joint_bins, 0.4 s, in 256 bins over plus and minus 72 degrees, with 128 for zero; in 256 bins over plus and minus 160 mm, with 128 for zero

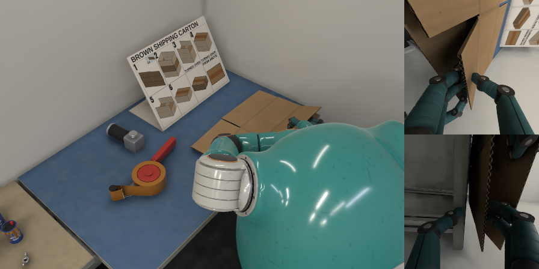R joints 1 6 21 93 103 -57 -103, 457 -260 830, 81 59 5, -13 9 99, 38, tips 0 -23 146, 12 37 147, -12 27 146. L joints 68 -4 -78 94 0 -107 -73, 405 -161 895, 83 -1 -56, 55 22 81, 0, tips 0 6 144, 12 -8 146, -12 -8 146. Torso joints 482. Base. Camera -433 412 1786, 70 -20 -69, -28 -96 0

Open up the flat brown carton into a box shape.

128 128 128 128 128 128 128 0 128 143 120 128 110 123 128 109 122 128 128 128 128 128 128 128 1 128 128 128 128 128 128 128 128 128 128 128 128 128
